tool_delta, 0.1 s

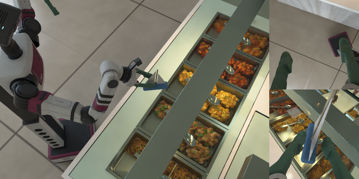R 62 888 537, 83 55 8, 10 0 -100, 35. L -418 832 978, 37 93 4, 2 4 -100, 100. Camera 954, -1 87 48, 100 1 0

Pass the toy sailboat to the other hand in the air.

R500500498500500500505 L501500501500500501473
